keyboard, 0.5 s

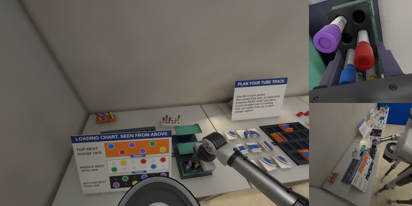R 219 603 198, -1 100 1, 11 1 -99, 49. Base. Camera 1464, 0 67 74, 100 0 0

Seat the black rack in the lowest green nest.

> a3 f8 s4 x10
